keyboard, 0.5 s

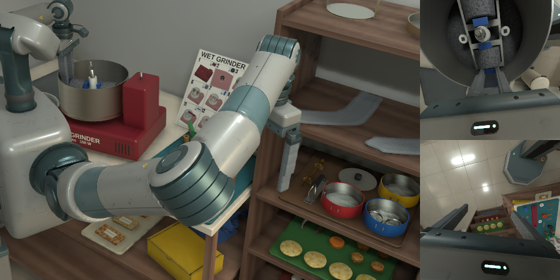R 152 627 897, 0 100 0, -60 0 80, 128. L -444 821 1642, 2 100 0, -25 1 -97, 30. Base. Camera 1012, 4 53 85, 100 -7 0

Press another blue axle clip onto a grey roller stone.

R> d1 w2 L> d1 r21 w2 x14
